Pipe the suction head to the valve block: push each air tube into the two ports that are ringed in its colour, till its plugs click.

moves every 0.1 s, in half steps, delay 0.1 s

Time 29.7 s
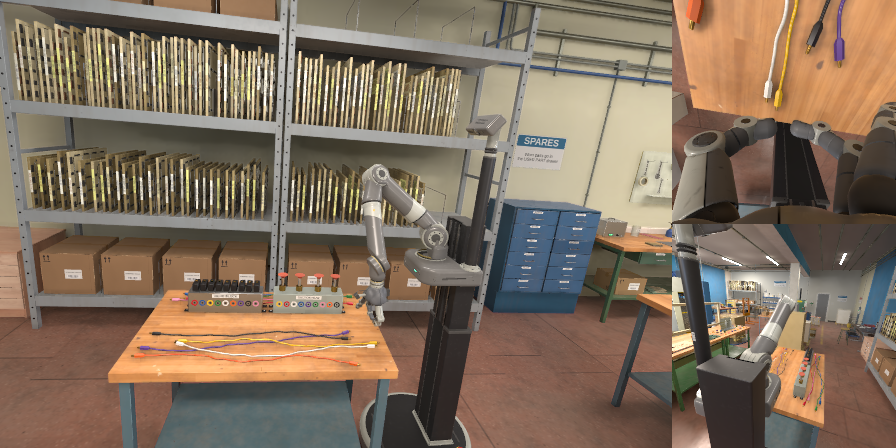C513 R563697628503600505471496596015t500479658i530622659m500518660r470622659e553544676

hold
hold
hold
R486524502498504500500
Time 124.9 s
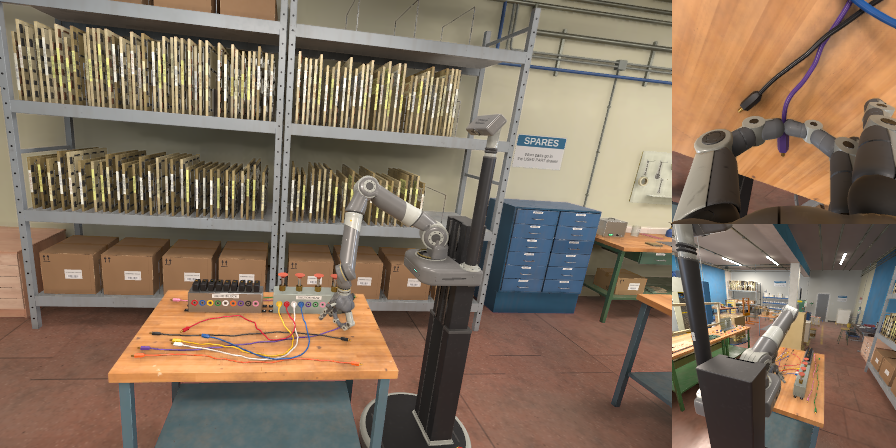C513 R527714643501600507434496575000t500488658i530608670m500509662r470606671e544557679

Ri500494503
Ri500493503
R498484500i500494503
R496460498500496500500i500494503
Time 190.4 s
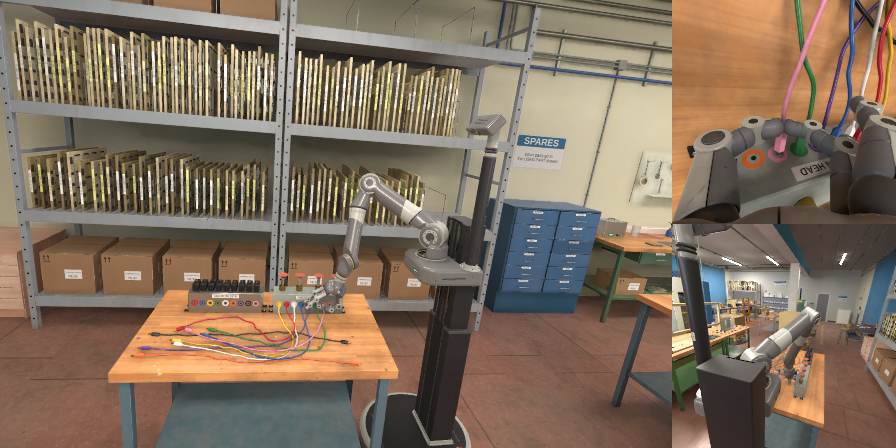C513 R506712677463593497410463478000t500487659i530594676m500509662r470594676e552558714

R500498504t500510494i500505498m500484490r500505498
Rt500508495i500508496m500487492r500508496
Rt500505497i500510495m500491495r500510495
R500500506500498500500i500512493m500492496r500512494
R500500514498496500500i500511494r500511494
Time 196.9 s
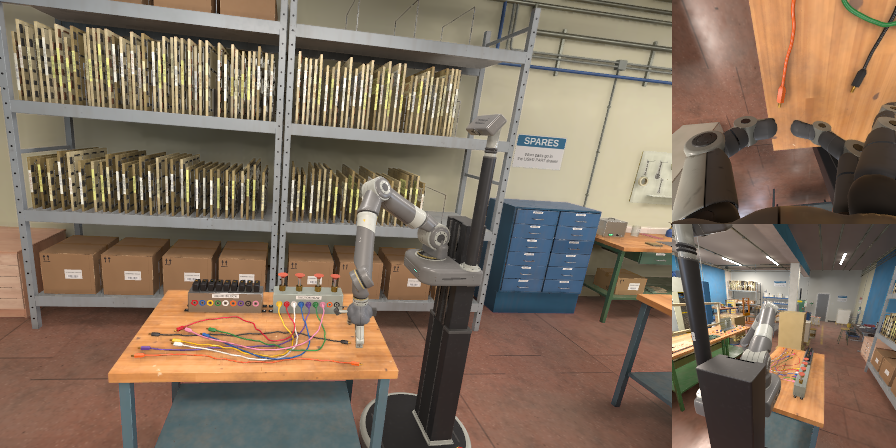C513 R542698587505600506500494600016t500479657i530623659m500519660r470624657e552553645

R468572505
R464582505498502500500
R478578504
R490566504
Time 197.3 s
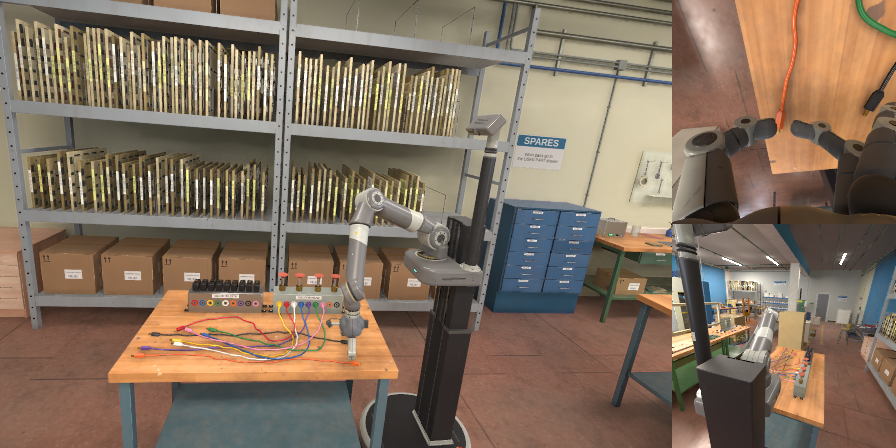C513 R535714588506600505500495600016t500479657i530623659m500519660r470624657e546565644

R498546502
R500530500
R500514500
R500504500
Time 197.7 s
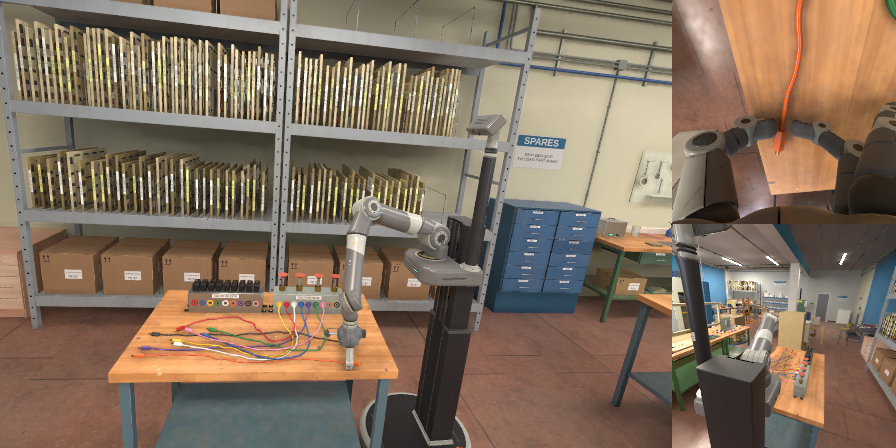C513 R535724588506600505500495600016t500479657i530623659m500519660r470624657e543574641

hold
Rt500504500i500502498m500496500
Rt500505500m500495500
R500500500
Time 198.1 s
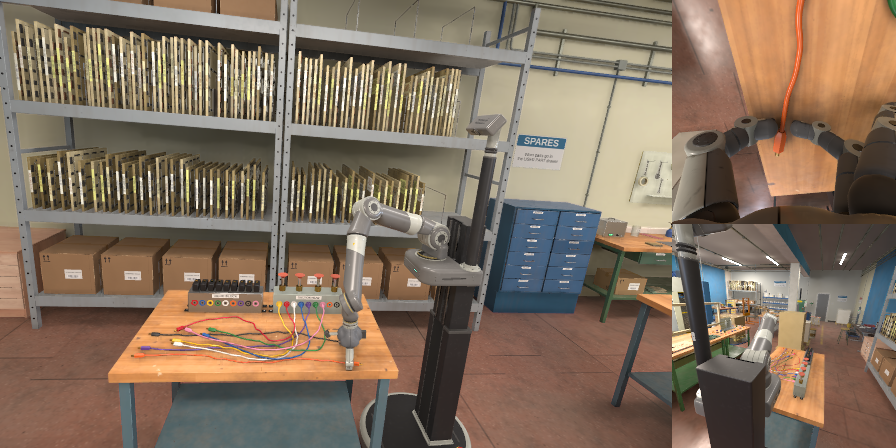C513 R535724588506600504500496600012t500481658i530623659m500517660r470624657e543574641

Rt500504500m500495500
Rt500503500m500495500
Rt500503500m500495500
Rt500504500m500495500
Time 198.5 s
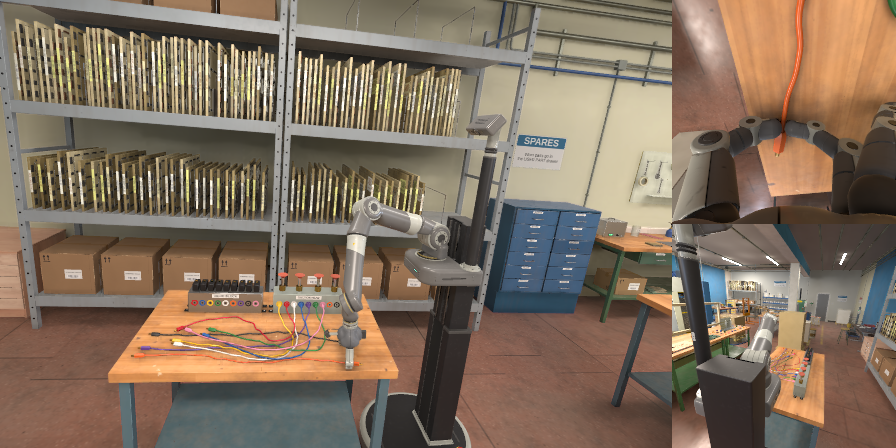C513 R535724588506600504500496600002t500485658i530622659m500511660r470624657e543574641

Rt500504500m500495500
Rt500505500m500495500
Rt500503498i500502498m500495497
Rt500509494i500499500m500486491r500495504
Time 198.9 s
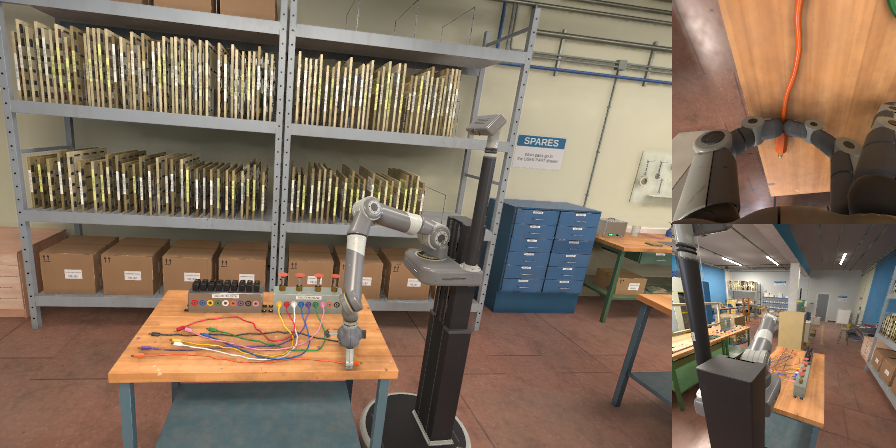C513 R535724588506600504500496600000t500487659i530622659m500510662r470624657e543574641

Rt500514490i500496503m500477484r500493506
Rt500516489i500493505m500475482r500492506
Ri500494504r500492506
R500502500i500496502r500492506
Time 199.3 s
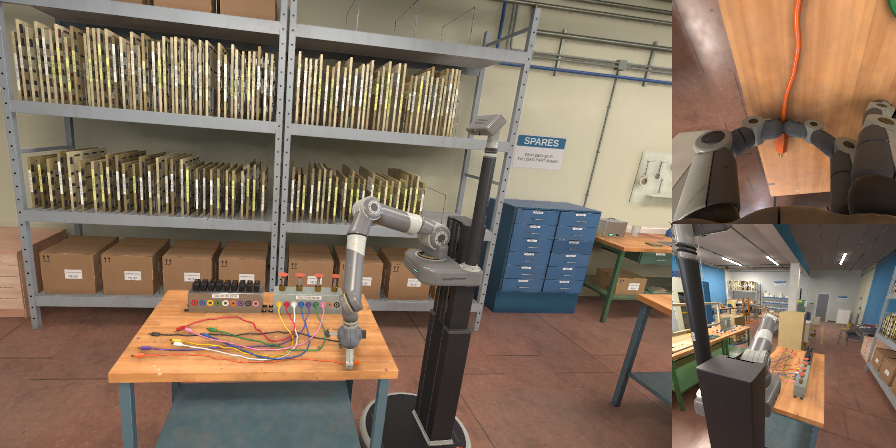C513 R535724588506600504500496600000t500487659i530612667m500509661r470617663e543574641

Rt500515490i500498501r500492505
R500498500i500498501r500492505
R500480500r500492505
R500462500r500492505
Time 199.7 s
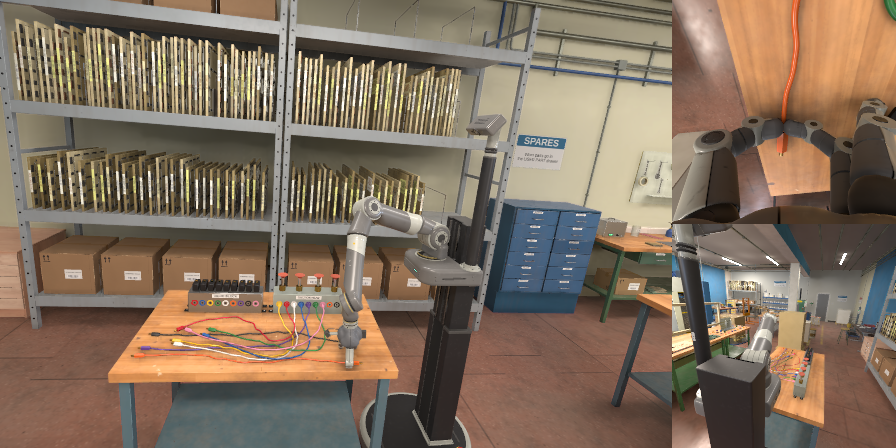C513 R535723588505600505500495600000t500487659i530607671m500509661r470607669e544574640

R500454500i500503498r500492504
R500460500r500492504
R500478500r500494503
R500492500r500496502
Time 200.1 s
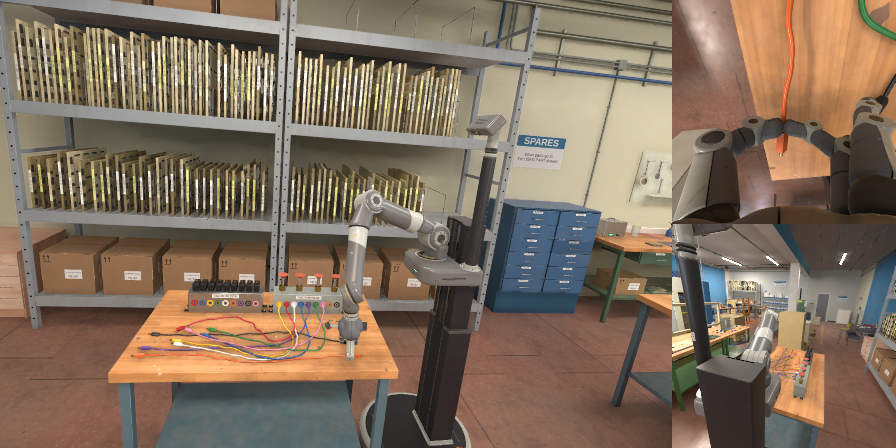C513 R535714588505600504500496600000t500487659i530603673m500509661r470598675e545567643

hold
hold
hold
hold
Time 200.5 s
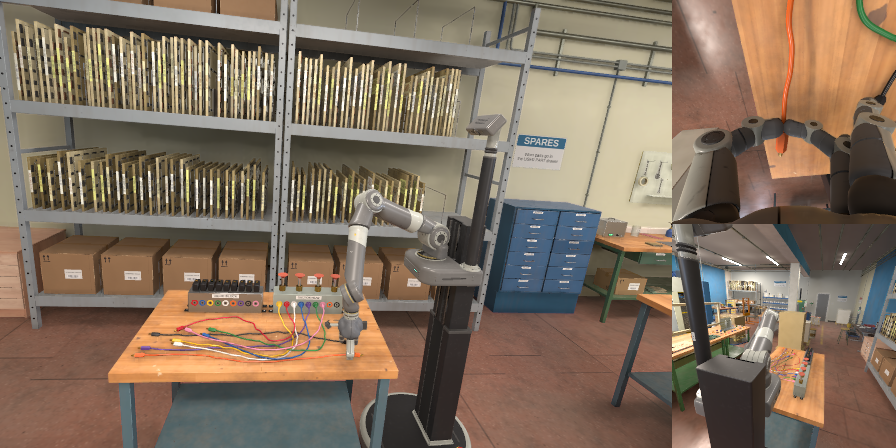C513 R535714588505600504500496600000t500487659i530604673m500509661r470595676e545567644

hold
R500476504500496500500
R498452508502490500500
R494452516504478500500
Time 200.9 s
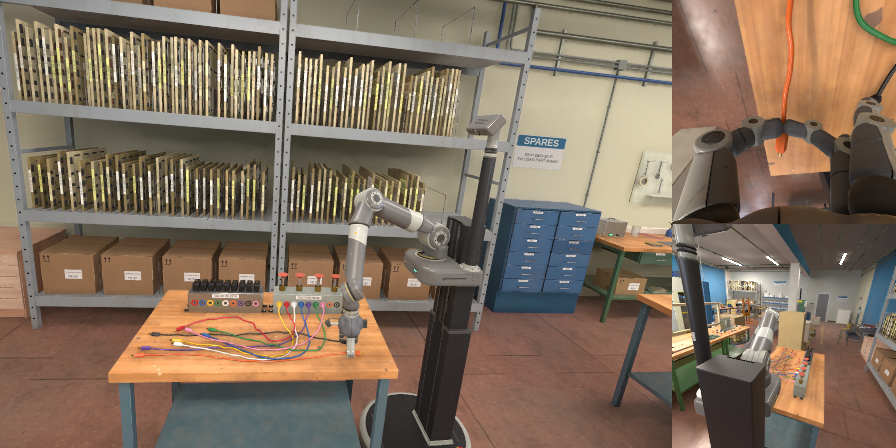C513 R535711589505600505498495600000t500487659i530604673m500509661r470595676e545565645

R492466520506468500500
R492474522508462500500
R491474524508462502500
R493476524508464502500
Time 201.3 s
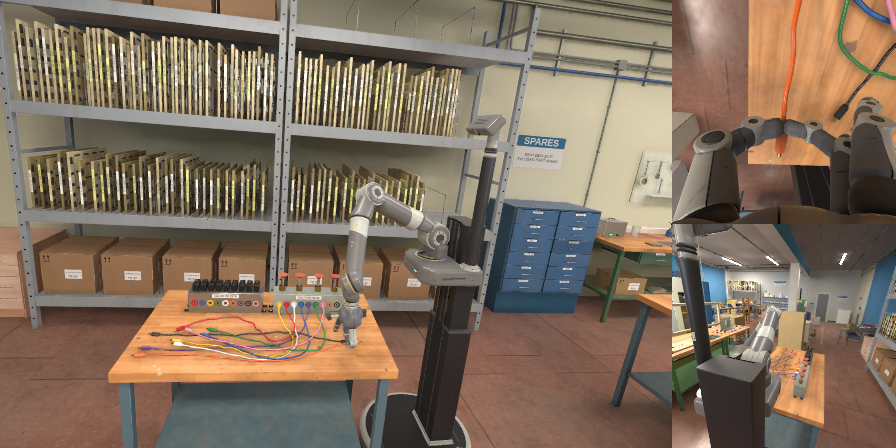C513 R533703593503599510473491596000t500487659i530604673m500509661r470595676e546560649

R491476524506464502500
R491476524506462502500
R491476524508462504500
R493478526506464504500
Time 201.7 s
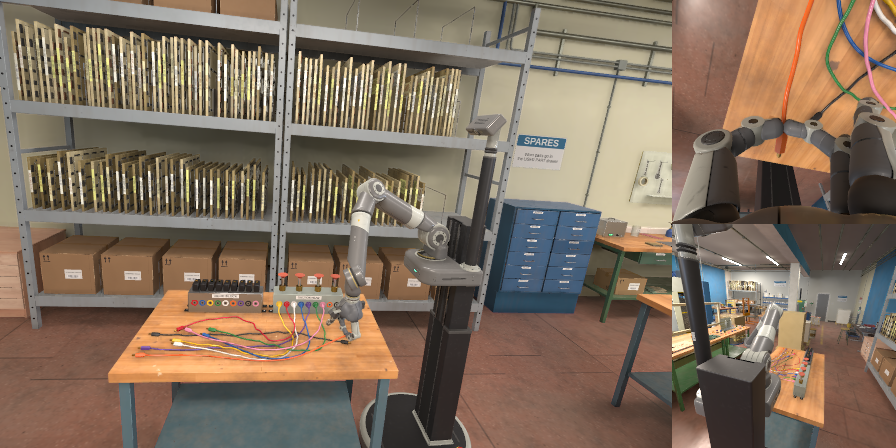C513 R531698598497599515448486584000t500487659i530604673m500509661r470595676e547557653

R493482530506464504500
R491486538506464504500
R489488542506464506500
R489494548506464506500
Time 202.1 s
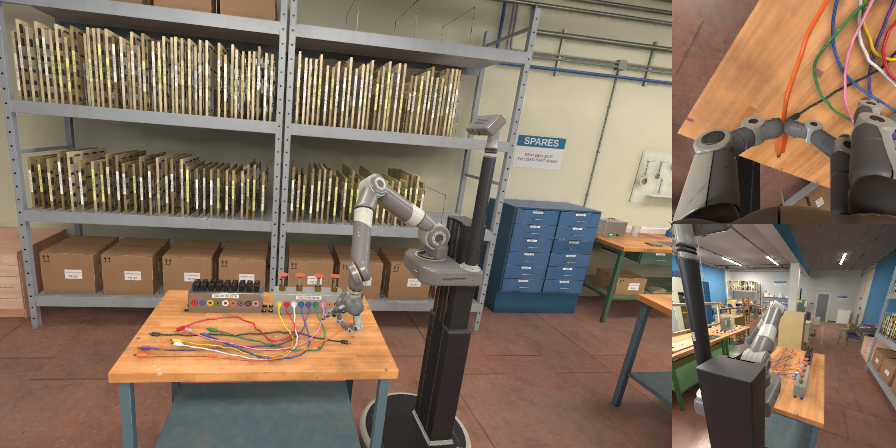C513 R529694606489598517427480565000t500487659i530604673m500509661r470595676e549552657

R489500554504462506500
R487506562504464506500
R485508568504464506500
R484512574502464506500
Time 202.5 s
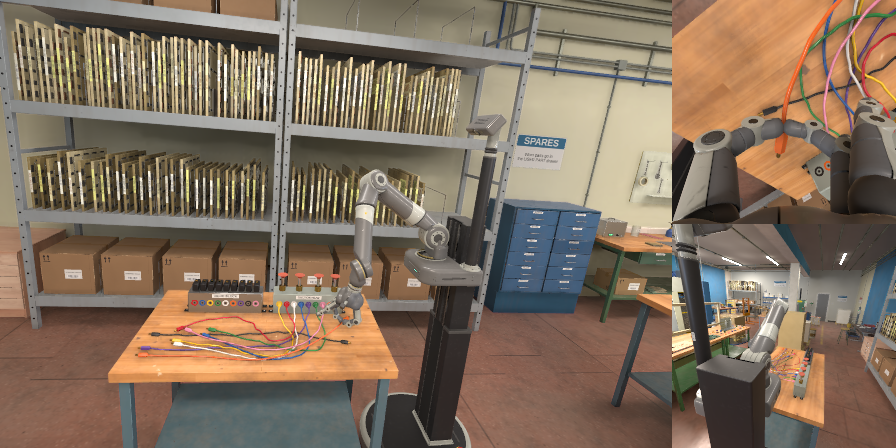C513 R526694618479596516413474541000t500487659i530604673m500509661r470595676e550548663

R484518580502464506500
R484522586502464508500
R484522588502462508500e499504566
R484524590502462508500e496512582
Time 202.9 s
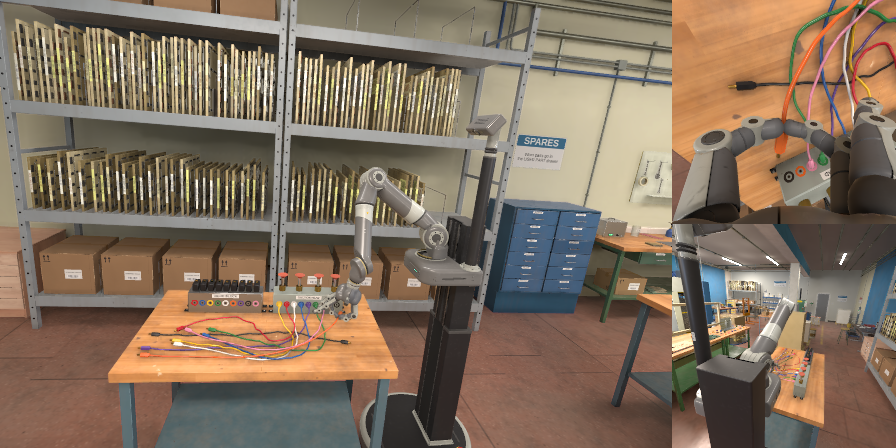C513 R522698636470595510406469515000t500487659i530604673m500509661r470595676e551546674

R482526594500464508500e496518594
R482532596498470506500e498526602
R484536598500474506500e502534606
R488534588500482504500
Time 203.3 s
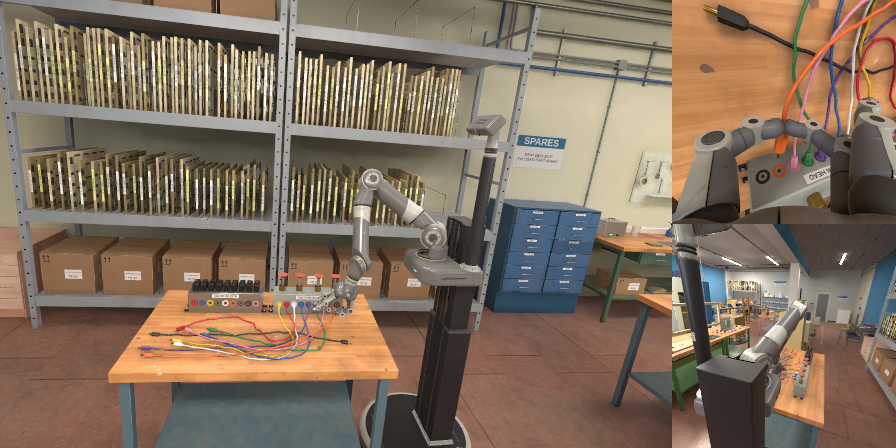C513 R518705656464593502407465491000t500487659i530604673m500509661r470595676e550550694

R490532576498488502500
R493528560
R495520546500496502500
R495510526
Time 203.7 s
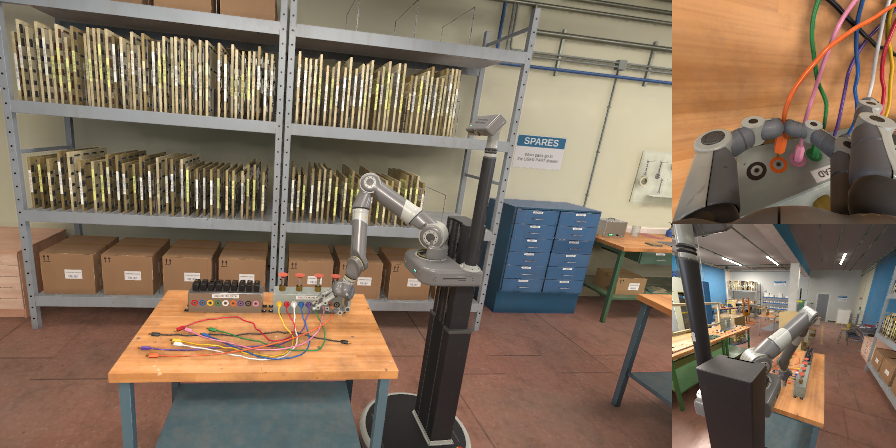C513 R516712672463593498409463483000t500487659i530604673m500509661r470595676e552557711

hold
R500500500
hold
hold
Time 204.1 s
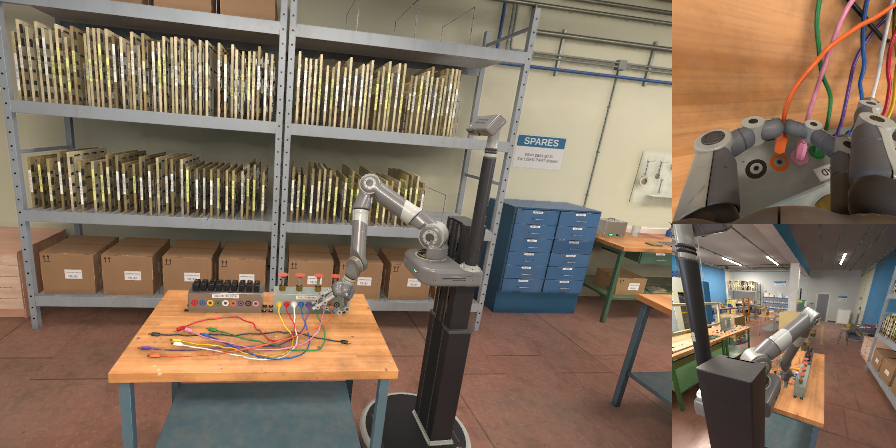C513 R516713674462593498409463482000t500487659i530604673m500509661r470595676e552558714

R500498504498496500500
R500498508498492500500
R498498510496492500500
R498498510496492500500
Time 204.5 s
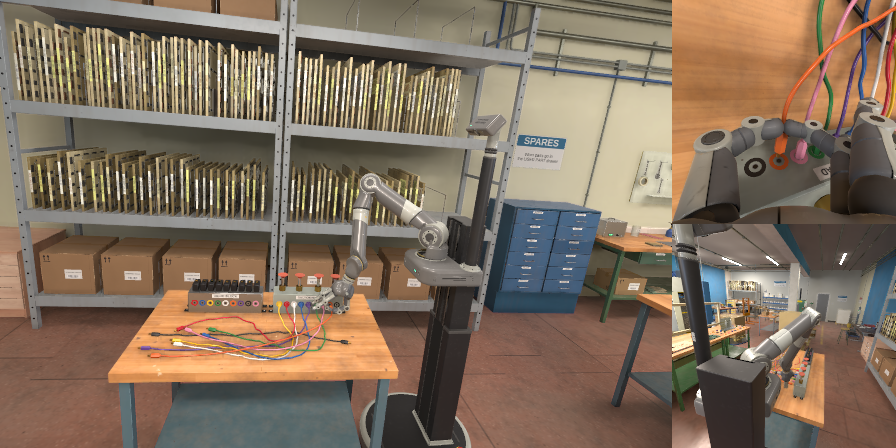C513 R516712675463593496410463479000t500487659i530604673m500509661r470595676e553558715

R500500510
R500500508e506502514
R498500508
R498500510
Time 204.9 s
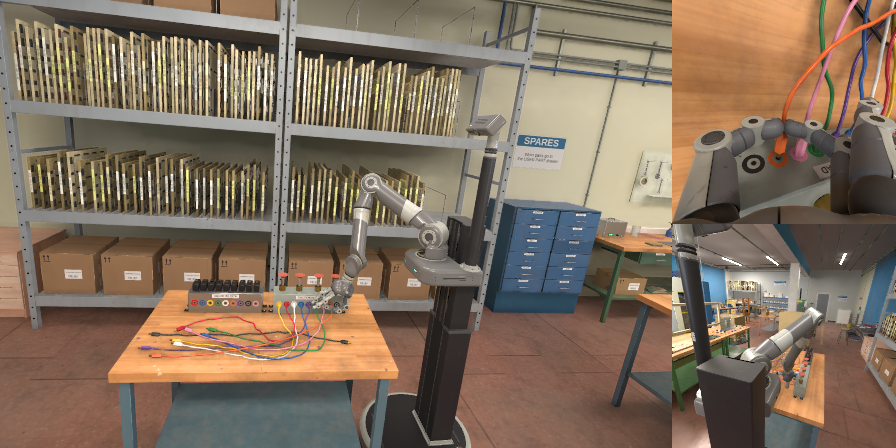C513 R515712677463593494410462477000t500487659i530604673m500509661r470595676e555558719

R500500508
R500498508
hold
hold
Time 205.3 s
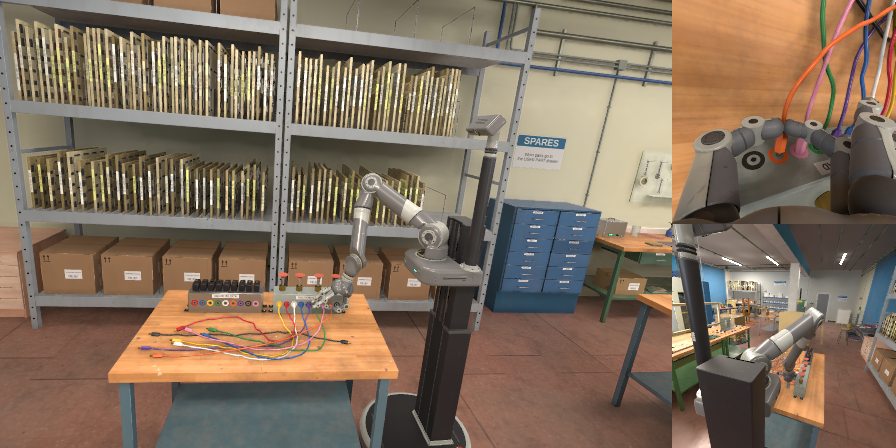C513 R515712678463593493410462477000t500487659i530604673m500509661r470595676e556558720

hold
R500500510500498500500
R500498518
R497498524502500500500m500475483
R497498526t500514491m500477484
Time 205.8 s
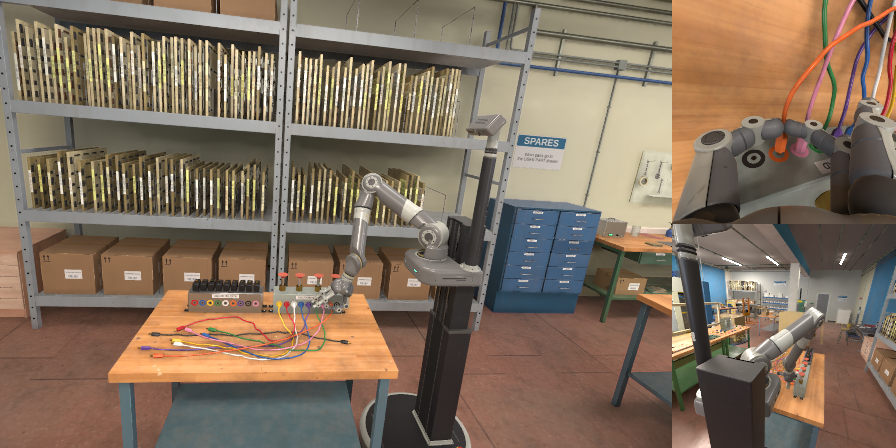C513 R515712680463593493410462477000t500487659i530604673m500509661r470595676e556557721

R495500528t500512492i500505496m500480487r500502499
R495500532t500510494i500507496m500483490r500504498
R493500536t500507495i500508494m500487492r500507496
R493500538t500505497i500509493m500490495r500510495
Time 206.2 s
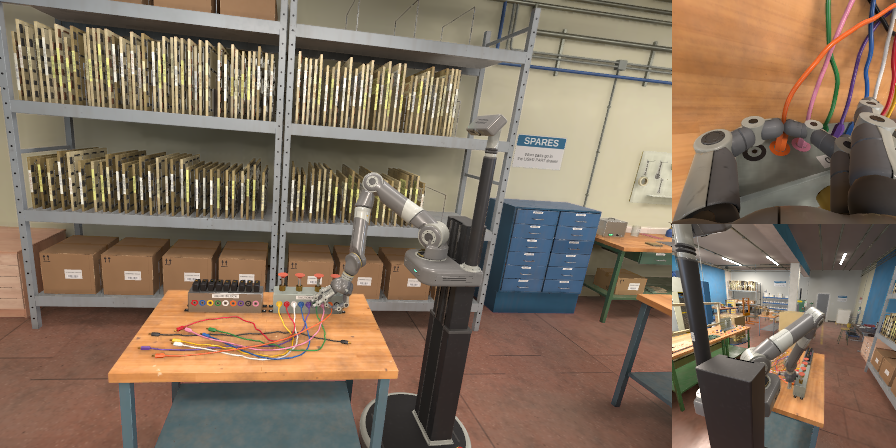C513 R515712682463593493410463476000t500487659i530605672m500509661r470596675e557557722

Rt500504497m500492496r500511494
Ri500502498r500511494
R495498526i500502499r500509495
R498498512
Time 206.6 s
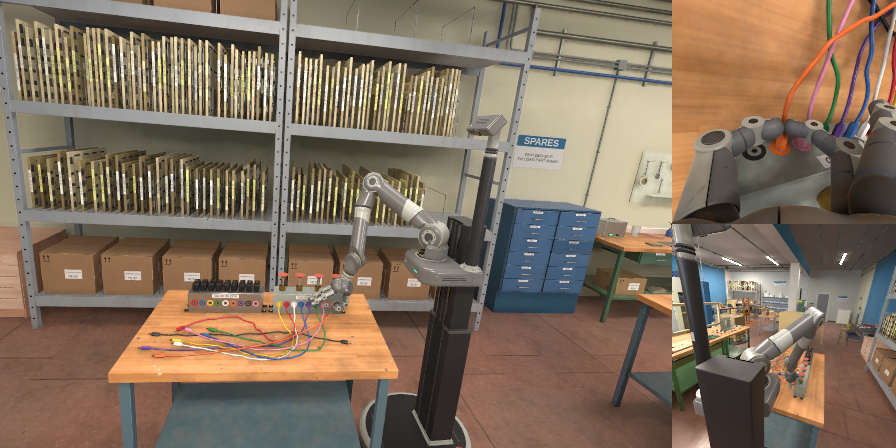C513 R515712682463593493410463475000t500487659i530613666m500510662r470609669e558557722

R500498502i500502498r500503497
R500498494i500501499r500504497e498502498
R500500492r500502498
R502500492i500502499
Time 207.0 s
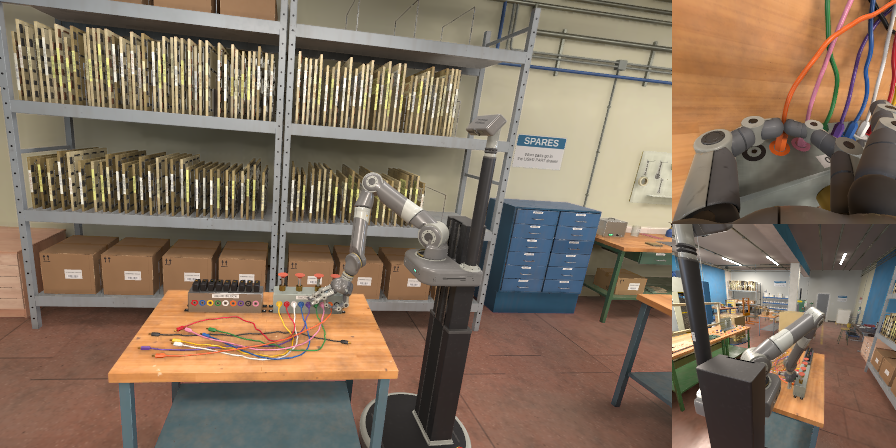C513 R515712682463593494410463477000t500487659i530615665m500509662r470615665e557557721

R502500492r500500499
R502500492i500499500r500499500
Rt500505497i500498501m500492495r500499501
Ri500498501m500491495r500498502
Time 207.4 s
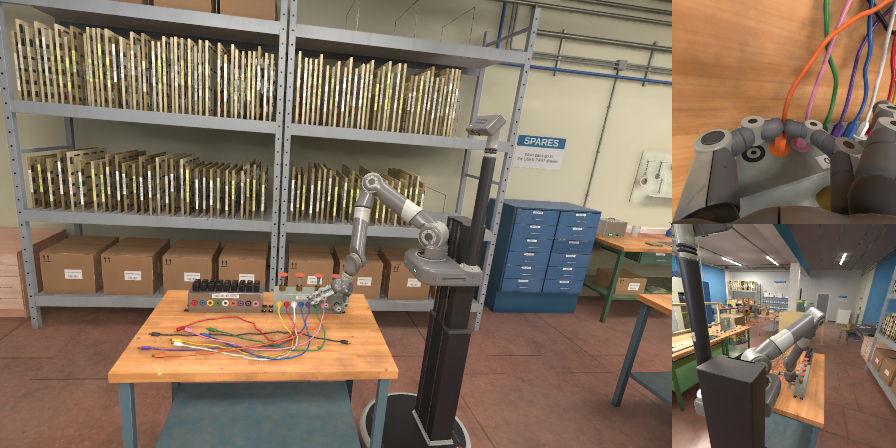C513 R515712681463593494410462477000t500487659i530616664m500509662r470616664e557557721

Rt500506496
R502500496t500503497i500502499m500495496r500501499
R502500498t500497498i500507495m500503497r500507495
R502500498t500493499i500509493m500509499r500510492
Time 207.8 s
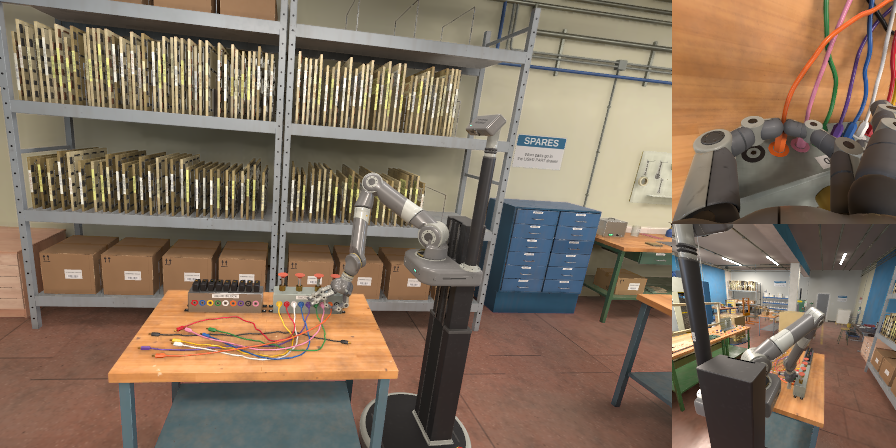C513 R515712681463593494410462476000t500487659i530615664m500509661r470615665e557557721

R502496500t500492500i500507494m500510500
R510480494t500494500m500507501
R518464484r500503497
R525458475500504498500t500499500
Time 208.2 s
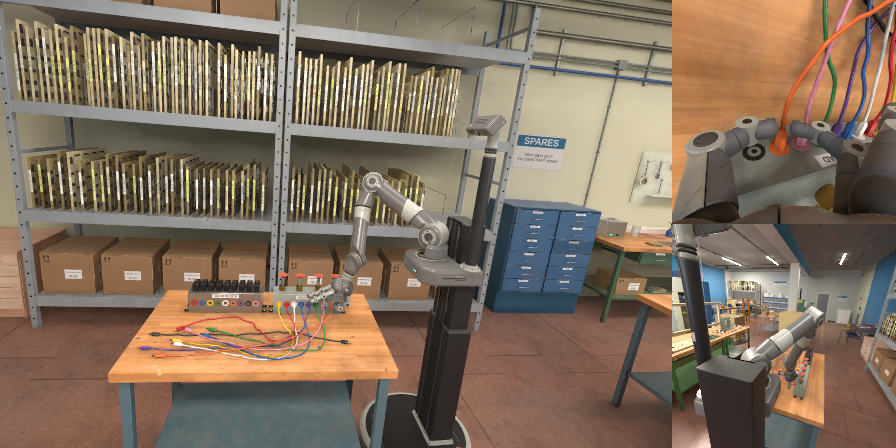C513 R516710681463593494410463476014t500480658i530624658m500518660r470622659e558555720

R525460469500510498500
R517474466500520496500
R511490468502530494500e483484446
R507496466502534494500
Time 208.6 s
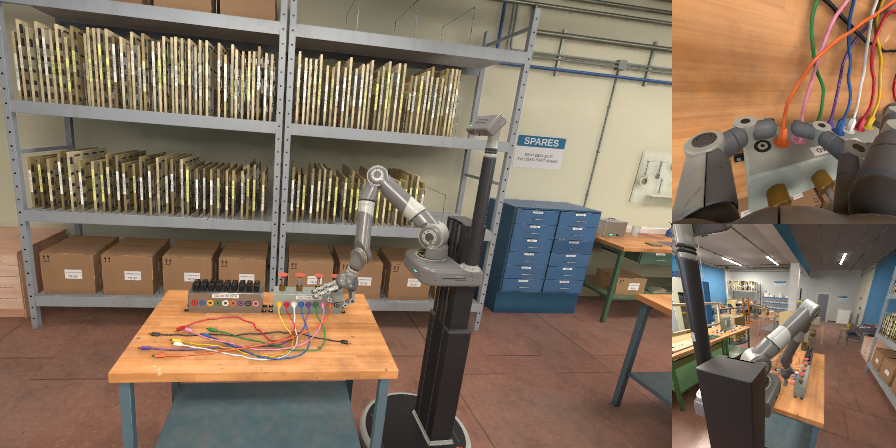C513 R521702675464593497408464484016t500479658i530624657m500519660r470622659e560547712

R507498464500536494500
R507498464500536494500
R509496464500536492500
R507496464500536492500
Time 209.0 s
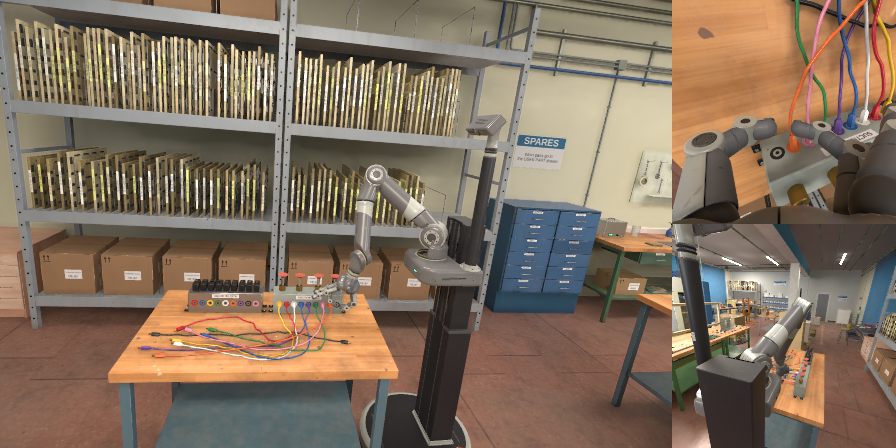C513 R522702667469595506406468510016t500479658i530624657m500519660r470622659e555545699

R507496464500534494500e491498452
R507498466500534494500
R507498466498536494500
R507496466498536494500
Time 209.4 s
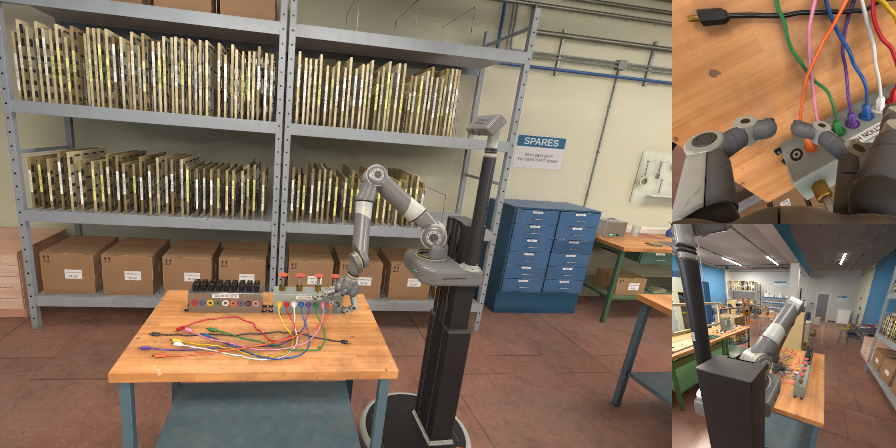C513 R524701660476596514410473535016t500479658i530624657m500519660r470622659e553544688

R507496466498534494500
R507498466496536494500
R509498466496536494500e494508488
R507496466496534496500
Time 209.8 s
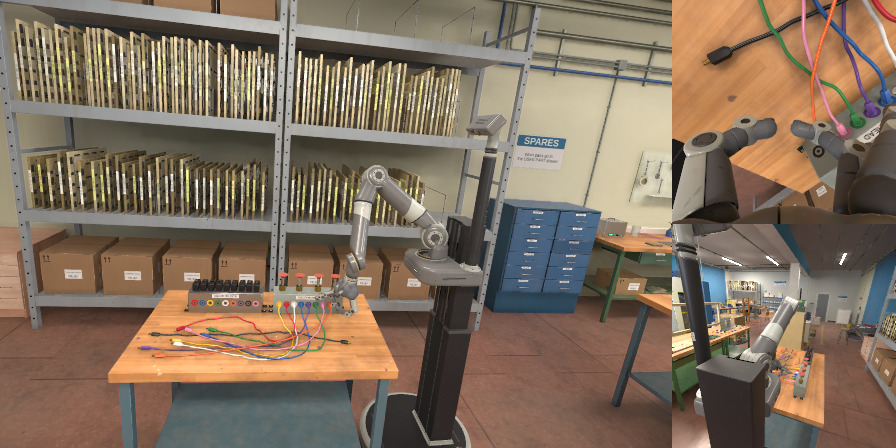C513 R526700652485597517423478560016t500479658i530624657m500519660r470622659e552544681

R507496466496534496500
R507498468496536494500
R507498468494536494500
R507498466494534496500
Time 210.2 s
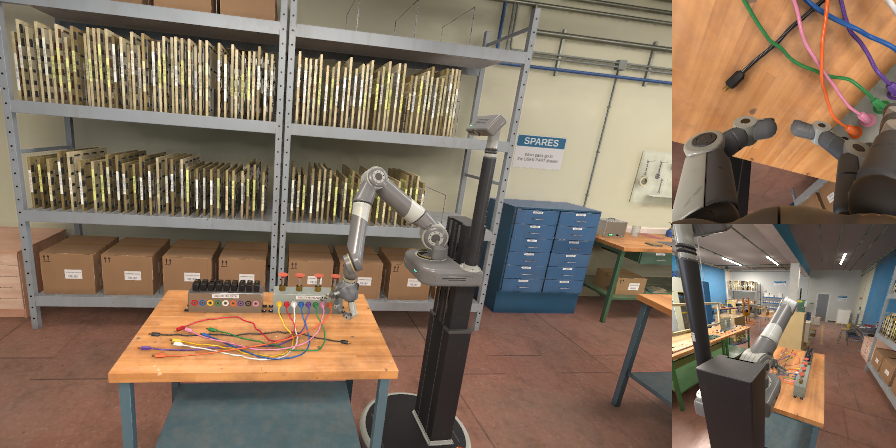C513 R528700645493598517441482579016t500479658i530624657m500519660r470622659e551546678

R507496466494534498500
R509496466494536498500
R507496468494536498500
R507498468494534498500
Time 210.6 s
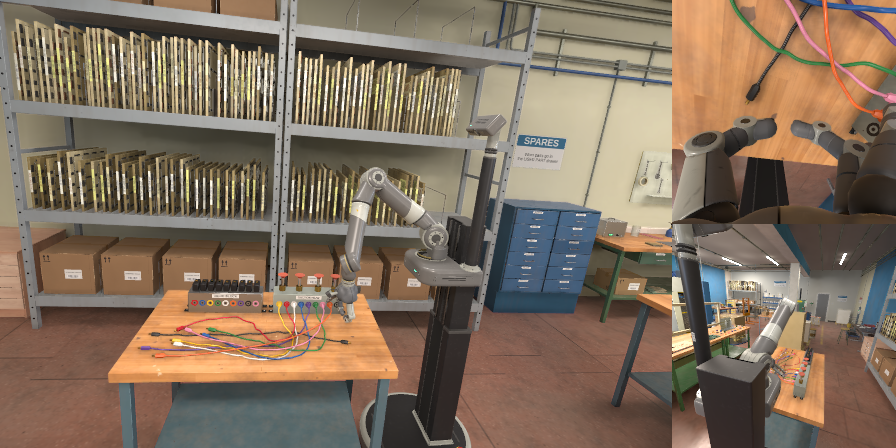C513 R530699637500599514465487593016t500479658i530624657m500519660r470622659e551546676

R507498468494534498500
R507498468494536498500
R507496470494534498500
R507498476494526500500
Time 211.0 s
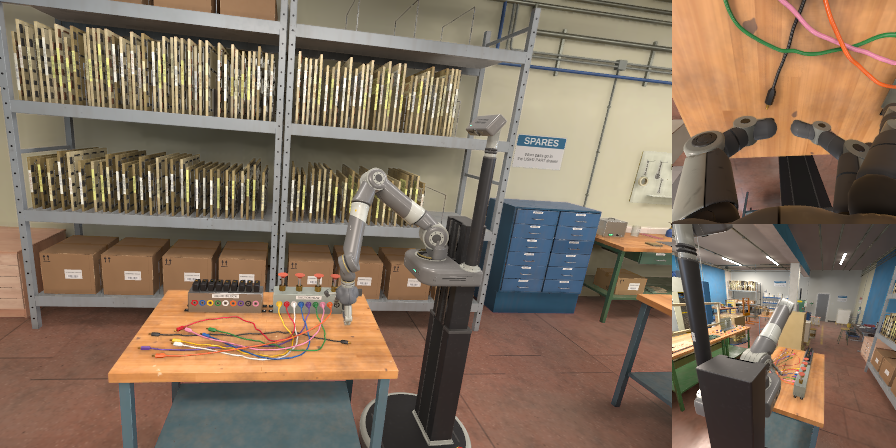C513 R531698630504600509491492599016t500479658i530624657m500519660r470622659e551547673

R504498484496516500500
R504498492498508500500
hold
hold
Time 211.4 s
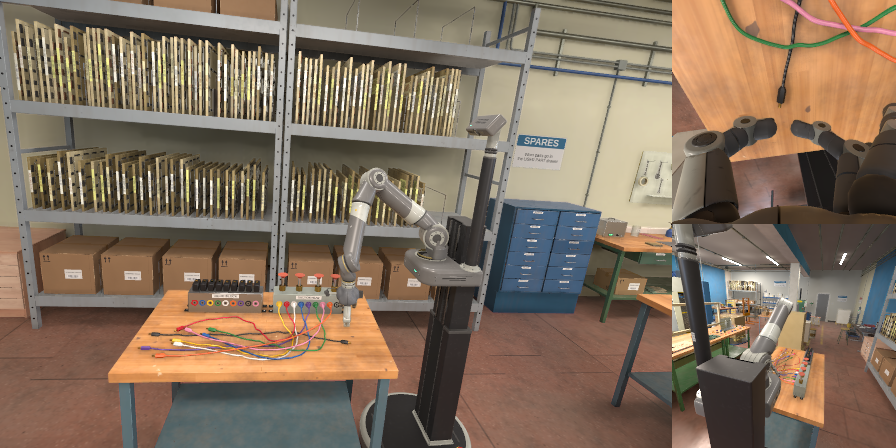C513 R532698626505600505506494600016t500479658i530624657m500519660r470622659e551546671

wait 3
R502502502
hold
R500500500
hold
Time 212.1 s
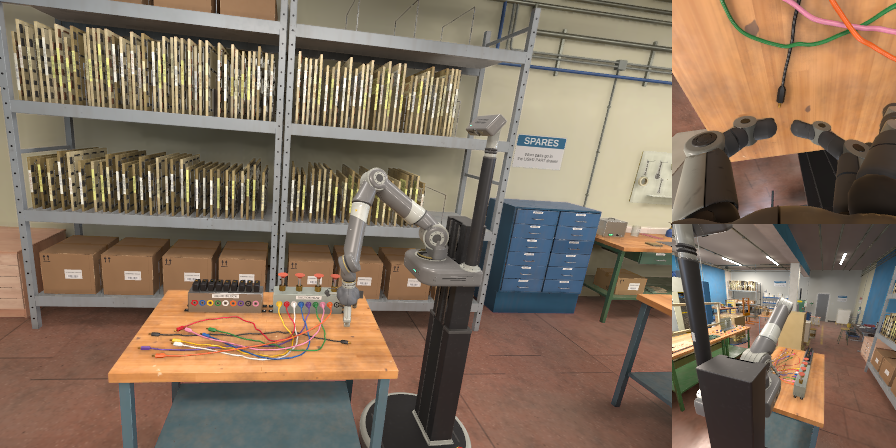C513 R532698626505600505506495600016t500479658i530624657m500519660r470622659e551546672

hold
R490522502
R480548506498502500500
R468570507
R464582507
